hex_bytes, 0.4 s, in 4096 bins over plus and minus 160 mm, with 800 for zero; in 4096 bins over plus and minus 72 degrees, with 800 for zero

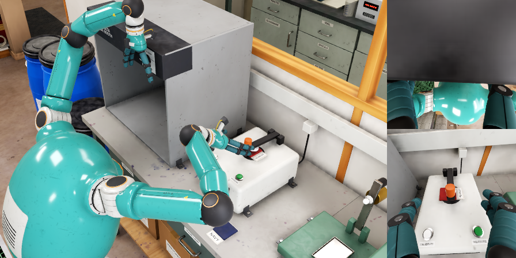R 145 952 1183, 68 51 52, 60 1 -80, 118, tips 0 -68 146, 12 67 147, -12 67 147. L -200 752 1337, 0 100 0, 61 0 -79, 126, tips 0 75 145, 12 -74 147, -12 -74 147. Camera 1191, 0 60 80, 100 1 0

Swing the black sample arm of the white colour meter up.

7E37F390F80C7FE7F8499800858803800764803800761803800800800800800800000800800800800800800800800800
